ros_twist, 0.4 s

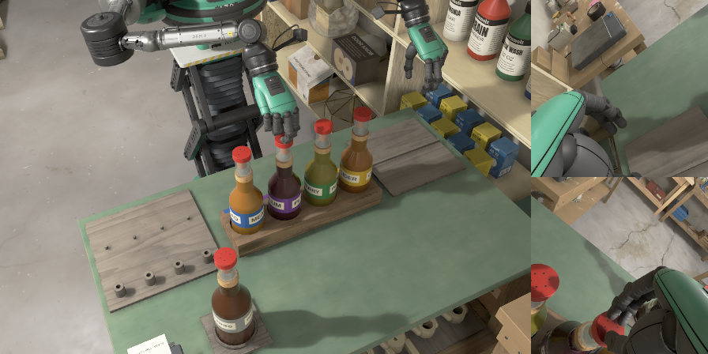R 582 -60 292, 0 0 -100, 100 4 0, 11, tips 14 34 124, 23 60 125, 7 60 125, -10 40 66, -21 39 59. L 519 342 257, 0 -1 -100, -100 -7 0, 53, tips 15 -13 124, 24 -80 126, 7 -81 125, -10 -40 66, -22 -40 59. Base. Camera 1367 -437 1043, -65 27 -71, 41 91 -3

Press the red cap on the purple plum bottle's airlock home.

right_twist: {linear: {x: 0.002, y: -0.053, z: 0.046}, angular: {x: 0.00, y: 0.01, z: -0.09}}
right_gripper: {position: 0.015}
right_thumb: {thumb_x: 0.000, thumb_y: 0.000, thumb_z: 0.000}
right_index: {index_x: 0.000, index_y: 0.000, index_z: 0.000}
right_middle: {middle_x: 0.000, middle_y: 0.000, middle_z: 0.000}
right_ring: {ring_x: 0.000, ring_y: 0.000, ring_z: 0.000}
right_little: {little_x: 0.000, little_y: 0.000, little_z: 0.000}
left_twist: {linear: {x: 0.000, y: 0.000, z: 0.000}, angular: {x: 0.00, y: 0.00, z: 0.00}}
left_gripper: {position: 0.053}
left_thumb: {thumb_x: 0.000, thumb_y: 0.000, thumb_z: 0.000}
left_index: {index_x: 0.000, index_y: 0.000, index_z: 0.000}
left_middle: {middle_x: 0.000, middle_y: 0.000, middle_z: 0.000}
left_ring: {ring_x: 0.000, ring_y: 0.000, ring_z: 0.000}
left_little: {little_x: 0.000, little_y: 0.000, little_z: 0.000}
cmd_vel: {linear: {x: 0.000, y: 0.000}, angular: {z: 0.000}}
